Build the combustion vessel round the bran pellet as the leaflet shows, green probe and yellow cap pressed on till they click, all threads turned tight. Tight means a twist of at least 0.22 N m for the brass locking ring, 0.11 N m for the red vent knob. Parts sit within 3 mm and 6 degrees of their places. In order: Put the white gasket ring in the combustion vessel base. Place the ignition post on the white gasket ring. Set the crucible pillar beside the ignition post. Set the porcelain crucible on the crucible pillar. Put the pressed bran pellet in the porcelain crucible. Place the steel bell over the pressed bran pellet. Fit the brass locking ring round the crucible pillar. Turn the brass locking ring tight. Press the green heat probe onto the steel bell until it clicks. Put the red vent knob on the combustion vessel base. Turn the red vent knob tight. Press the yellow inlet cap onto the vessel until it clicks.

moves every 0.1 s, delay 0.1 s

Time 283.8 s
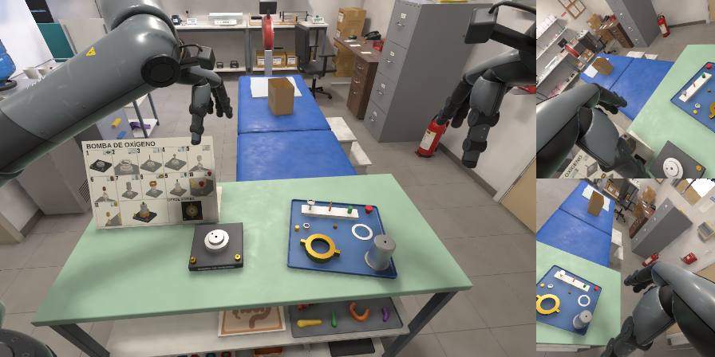C539 R572547333500600500530500595096t517487622i529606624m506607625r482607621e621541255 L472558366501600501470501405096t517513622i529394623m506393625r482393621e396554301 E518539

R498501505 L498502504 B524501553
L497502504 B529502563
B531502568
R498500501 L498500501 B531502568
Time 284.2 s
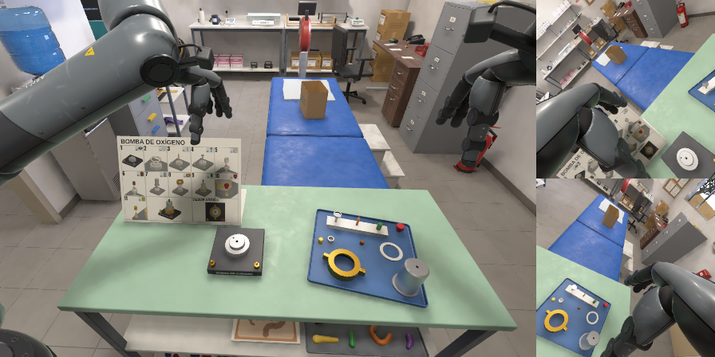C540 R571547333500600500530500595096t517487622i529606624m506607625r482607621e620541255 L472558366500600501470501405096t517513622i529394623m506393625r482393621e395554300 E518539

B530502563
R500499497 B527502556
B521501545
B514501529
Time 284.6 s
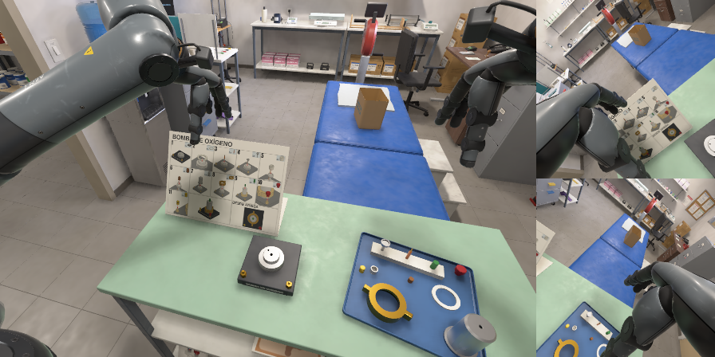C540 R571547333500600499530501595096t517487622i529606623m506607625r482607621e620541255 L472558366501600500470501405096t517513622i529394623m506393625r482393621e396554300 E518539

R501499497 L502499497 B507500513
R502498495 L503498496
hold
hold
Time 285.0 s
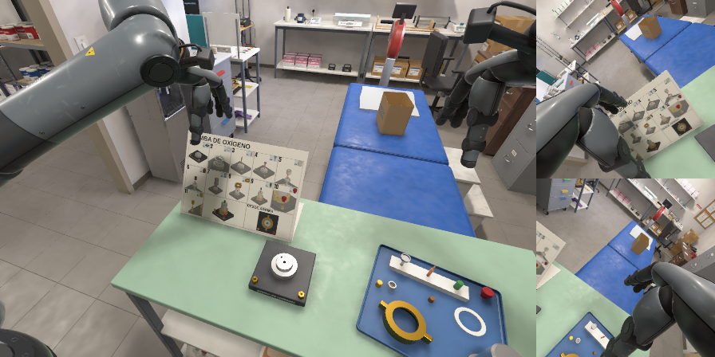C540 R572547333500600499530501595096t517487622i529606623m506607625r482607621e621541254 L472558366501600500470501405096t517513622i529394623m506393625r482393621e396554300 E518539

hold
hold
hold
hold
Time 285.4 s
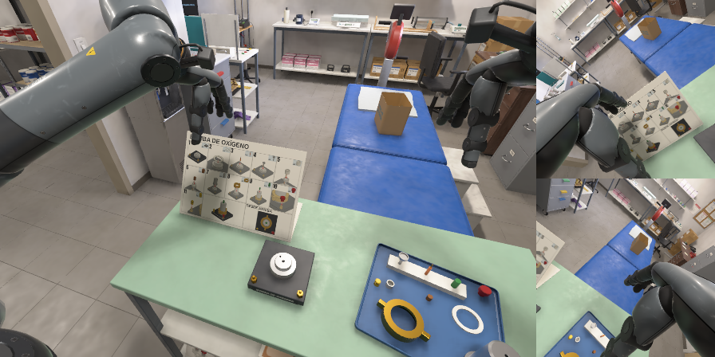C540 R572547333500600499530500595096t517487622i529606623m506607625r482607621e621541254 L472558366501600501470501405096t517513622i529394623m506393625r482393621e396554300 E518539

hold
hold
E499500
E486506
